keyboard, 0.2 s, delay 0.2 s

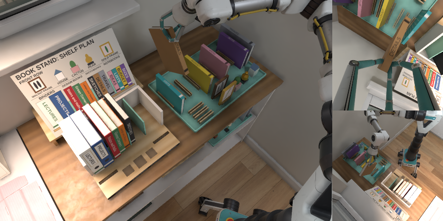R 11 658 754, -31 88 37, -76 1 -65, 13, tips 0 -20 198, 4 9 196, -3 9 195. Base. Camera 1007, 0 85 52, 100 0 0

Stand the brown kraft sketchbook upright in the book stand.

> a16 r14 s42 i1 e1 j2 z22
